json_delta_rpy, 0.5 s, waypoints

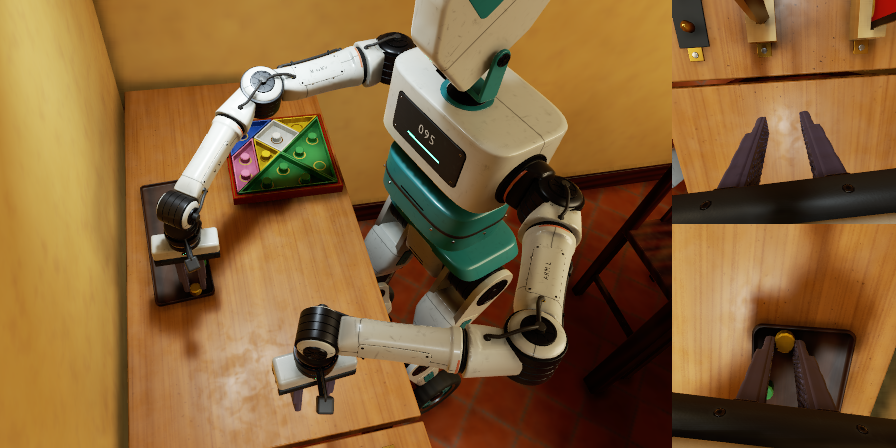R 609 -131 27, 0 0 -100, 95 -32 0, 24. L 540 250 118, 0 0 -100, 97 -24 0, 40. Base. Camera 763 540 1096, -38 -49 -79, -84 53 8

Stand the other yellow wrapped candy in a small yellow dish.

{"right": {"position": {"x": -6.2, "y": -4.8, "z": 30.2}, "rotation": {"roll": 0.1, "pitch": -0.1, "yaw": 0.1}, "grip": 0.00}}
